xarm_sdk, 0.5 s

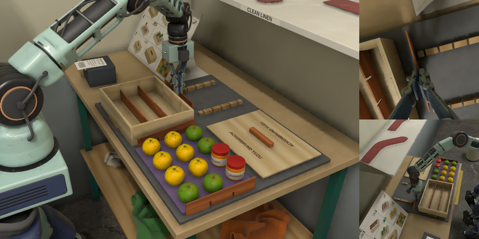R 587 297 56, 0 0 -100, 100 0 0, 3. Base. Camera 3 -767 700, 41 74 -54, 87 -49 0
arm.set_servo_cartesian([586.8, 297.3, 55.7, 179.9, -0.1, 90.0])
arm.set_gripper_position(16)
base.move(0.0, 0.0, 0.0)

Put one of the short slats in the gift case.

arm.set_servo_cartesian([581.2, 300.3, 111.4, 177.4, -1.5, 101.0])
arm.set_gripper_position(0)
base.move(-0.2, -0.2, 0.0)
